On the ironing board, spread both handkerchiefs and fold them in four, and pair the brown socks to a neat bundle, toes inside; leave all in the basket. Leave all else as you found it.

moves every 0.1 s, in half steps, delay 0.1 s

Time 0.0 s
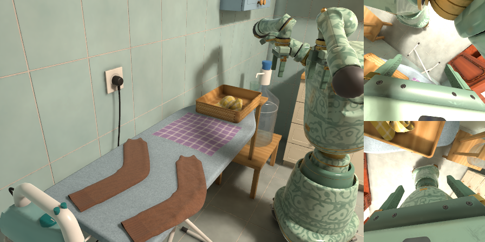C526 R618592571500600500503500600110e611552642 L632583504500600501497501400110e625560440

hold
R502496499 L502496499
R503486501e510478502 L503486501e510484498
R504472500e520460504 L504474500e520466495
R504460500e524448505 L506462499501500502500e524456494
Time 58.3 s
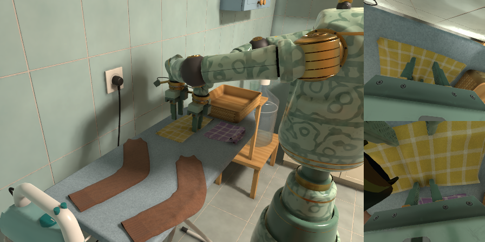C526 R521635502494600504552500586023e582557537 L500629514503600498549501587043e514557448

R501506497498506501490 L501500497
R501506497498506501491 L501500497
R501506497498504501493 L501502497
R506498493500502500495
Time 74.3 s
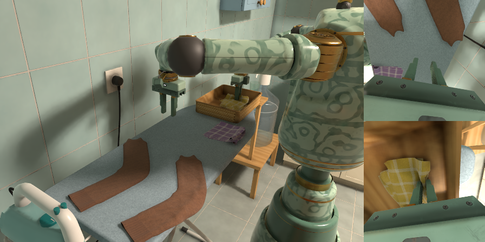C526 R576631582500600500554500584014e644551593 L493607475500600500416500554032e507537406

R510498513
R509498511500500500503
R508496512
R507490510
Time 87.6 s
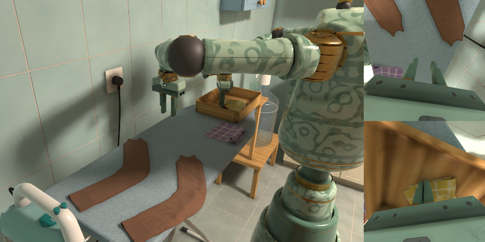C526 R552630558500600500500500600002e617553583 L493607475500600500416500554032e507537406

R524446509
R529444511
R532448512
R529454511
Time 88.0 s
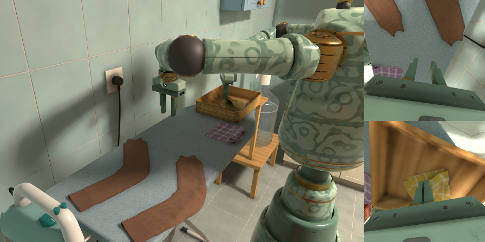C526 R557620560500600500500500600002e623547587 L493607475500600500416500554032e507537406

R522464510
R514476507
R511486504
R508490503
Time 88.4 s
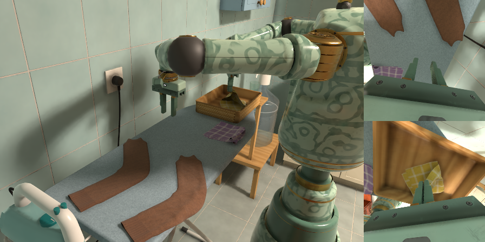C526 R562612562500600500500500600002e628542590 L493607475500600500416500554032e507537406

hold
hold
hold
hold
hold
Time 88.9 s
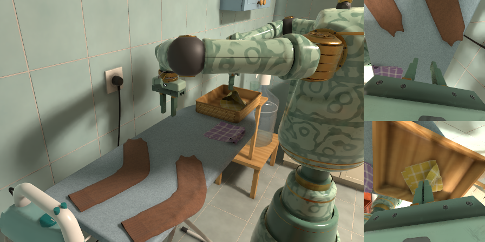C526 R562611563500600500500500600002e629541590 L493607475500600500416500554032e507537406

R490512483
R480528465
R474544457
R475552459
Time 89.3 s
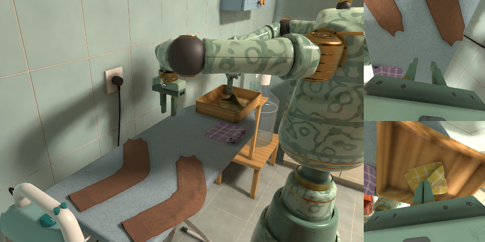C526 R560615558500600500500500600002e625543589 L493607475500600500416500554032e507537406

R481556467
R487558475
R493550484
R497538488501500502514
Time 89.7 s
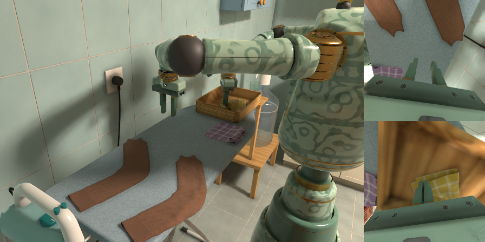C526 R556628552501600500500500600002e618550584 L493607475500600500416500554032e507537406

R500522489
R501508487500500500508
R501500487
R501498488500500500505
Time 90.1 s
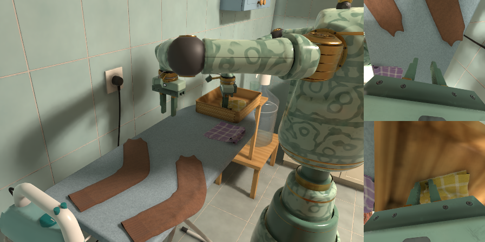C526 R555632549500600500500500600022e616554583 L493607475500600500416500554032e507537406

R502498490
R500494491
R500478496
R498460501500502500500
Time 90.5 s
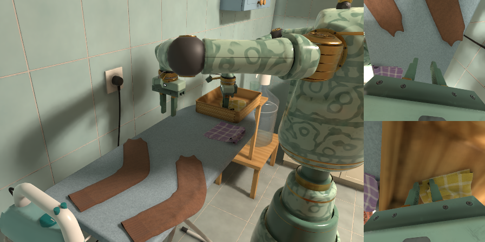C526 R555631547500600500500500600027e615554582 L493607475500600500416500554032e507537406

R490448511500512500500
R484448518498522501500
R481458522500526500500
R482472519500526500500
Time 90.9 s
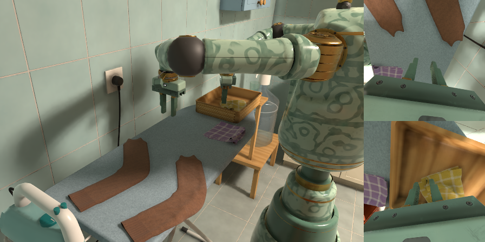C526 R553620550500600500511500599027e615548583 L493607475500600500416500554032e507537406

R488486512500518500500
R494492507500510500500
hold
hold
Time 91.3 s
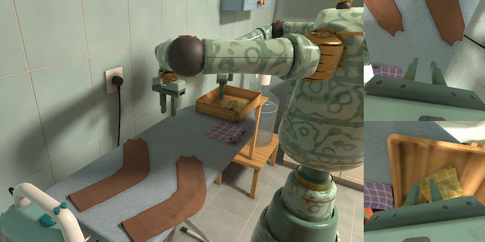C526 R550618552500600500522500597027e615545583 L493607475500600500416500554032e507537406

hold
R522512525500510500522
R545524552500520500540
R556536560500522500540
R550540552500520500512
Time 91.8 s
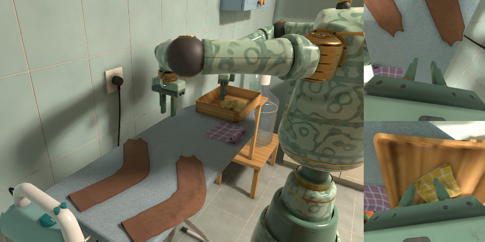C526 R555620558500600500529500596063e620546586 L493607475500600500416500554032e507537406

R530546528500514500500
R512546503
R502530484
R499510474
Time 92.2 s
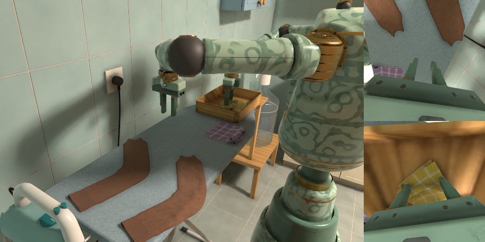C526 R562630564500600500539500592075e626551588 L493607475500600500416500554032e507537406

R499502470
R500496471
R506476484
R516460502500502500500
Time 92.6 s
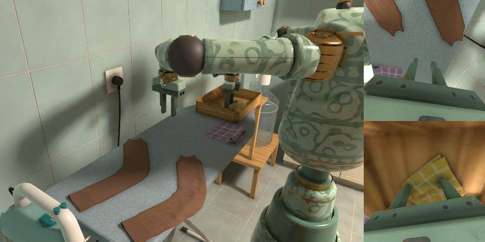C526 R561631559500600500539500592075e624552587 L493607475500600500416500554032e507537406

R532474516
R539502524
R528524518
R511534506
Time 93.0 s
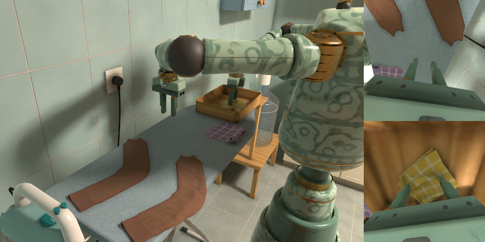C526 R567627561500600500539500592075e630549590 L493607475500600500416500554032e507537406

R502530499
R500518500
R502508510501510502500
R506502519501522502500
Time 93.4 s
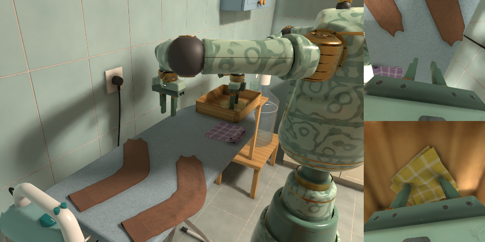C526 R568633562500600500539500592075e631552590 L493607475500600500416500554032e507537406

R506500524500528500500
R506500524500530500500
R506500524500528500500e509490505
R509500525500528500500
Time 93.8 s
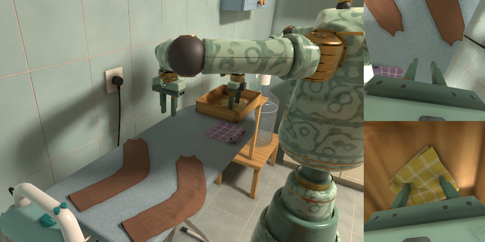C526 R569633567500600500556500583075e633552590 L493607475500600500416500554032e507537406

R509500525500528500500
R506500524502528499500
R506500524502528499500
R505496522500526500497
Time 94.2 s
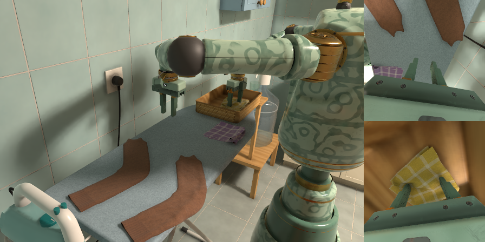C526 R571633572500600500572500570075e635550591 L493607475500600500416500554032e507537406

R504476514500516500508
R501452502
R498434496500492500497
R498428495500484500500
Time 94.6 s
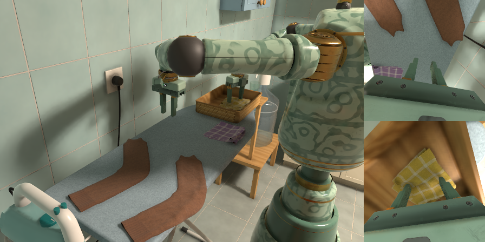C526 R571628575500600500580500560073e638547592 L493607475500600500416500554032e507537406

R498442496500480500500
R499462498500480500500
R499478498500486500500
R500486500500492500500
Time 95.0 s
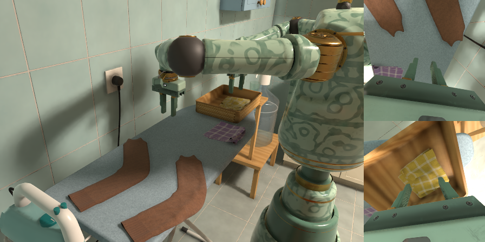C526 R571616574500600500571500570070e639542593 L493607475500600500416500554032e507537406

R502492499
R502498499499498498500
hold
hold
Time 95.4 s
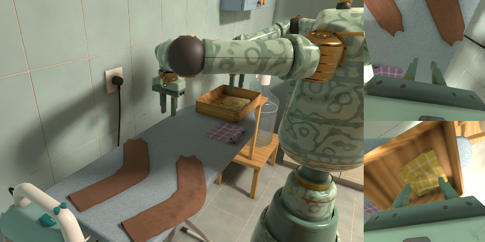C526 R571614574500600500568500573070e639541593 L493607475500600500416500554032e507537406

R488482459501498502497
R476466419501498502493
R471464397500498500500
R474476393499498498496
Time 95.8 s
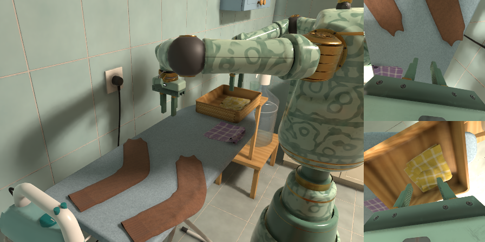C526 R569611566499600500568500574063e635539592 L493607475500600500416500554032e507537406

R476486394500496500500
R478494394500496500496
R479498391
R481498390498496501496
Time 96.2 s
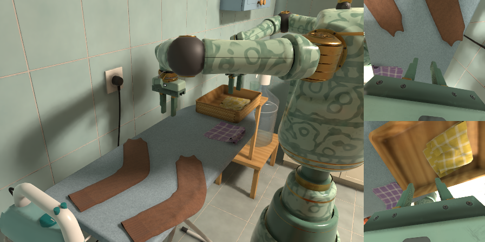C526 R564608543500600501566499575055e620535586 L493607475500600500416500554032e507537406

R479500391
R479502391498496501496
R478510394
R475522397500496500496
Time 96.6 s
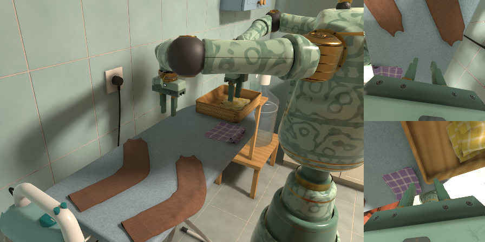C526 R559608520500600500564500577047e603534575 L493607475500600500416500554032e507537406

R472542405
R471558417499496503496
R475574435499496503500
R480584452498498501496
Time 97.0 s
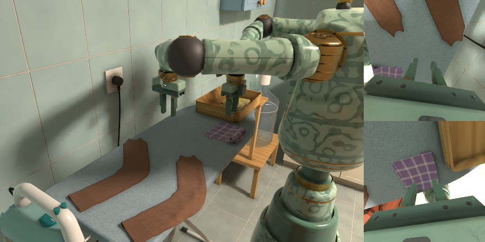C526 R554616499501600501562499578039e589539559 L493607475500600500416500554032e507537406

R490574474498498501500
R496556491501496502500
R500538500
R500524500
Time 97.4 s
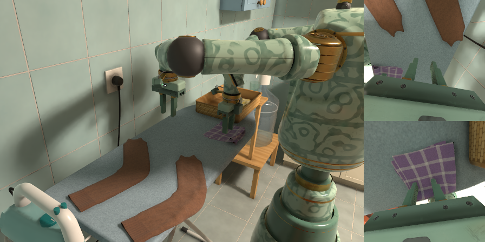C526 R551631492501600500561499580035e586551551 L493607475500600500416500554032e507537406

R503512497498494501500
R505504491498486501500
R508500488500484500500
R507500486500484500500
